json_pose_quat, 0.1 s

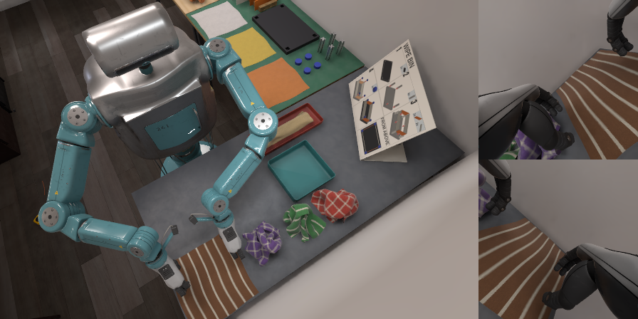R 606 -228 829, 1 3 -100, 100 -1 1, 46, tips 15 16 124, 21 77 125, 4 78 125. L 610 -33 830, 1 -1 -100, -100 1 -1, 46, tips 15 -16 124, 21 -77 125, 4 -78 125. Base. Camera 757 -40 1781, -40 19 -90, 51 86 -5
{"right": {"position": [0.606, -0.228, 0.829], "rotation": [0.004, -0.710, -0.704, -0.014], "gripper": 0.046, "thumb": [0.015, 0.016, 0.124], "index": [0.021, 0.077, 0.125], "middle": [0.004, 0.078, 0.125]}, "left": {"position": [0.610, -0.033, 0.830], "rotation": [0.000, -0.704, 0.710, -0.008], "gripper": 0.046, "thumb": [0.015, -0.016, 0.124], "index": [0.021, -0.077, 0.125], "middle": [0.004, -0.078, 0.125]}, "base": [0.000, 0.000, 0.000]}

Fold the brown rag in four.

{"right": {"position": [0.642, -0.245, 0.807], "rotation": [-0.005, -0.707, -0.708, -0.011], "gripper": 0.043, "thumb": [0.015, 0.018, 0.124], "middle": [0.004, 0.077, 0.125]}, "left": {"position": [0.647, -0.046, 0.807], "rotation": [0.006, -0.709, 0.705, -0.010], "gripper": 0.042, "thumb": [0.015, -0.022, 0.124], "index": [0.021, -0.074, 0.125]}}
